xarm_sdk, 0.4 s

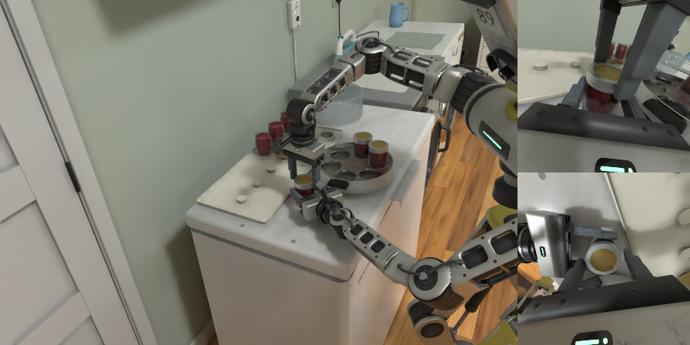R 475 -256 935, 0 0 -100, 70 -72 0, 70. L 477 -261 897, 37 -92 -9, -93 -37 0, 59. Base. Camera 566 759 1619, 3 -84 -54, -99 3 -10
right.set_servo_cartesian([474.8, -256.4, 934.8, 180.0, 0.0, 44.3])
right.set_gripper_position(540)
left.set_servo_cartesian([477.3, -261.4, 897.1, -178.8, -84.8, -69.4])
left.set_gripper_position(457)
base.move(0.0, 0.0, 0.0)

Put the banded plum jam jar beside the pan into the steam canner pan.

right.set_servo_cartesian([474.2, -256.1, 935.0, 180.0, 0.1, 62.6])
right.set_gripper_position(416)
left.set_servo_cartesian([477.2, -261.2, 898.0, -178.4, -84.9, -69.8])
left.set_gripper_position(368)
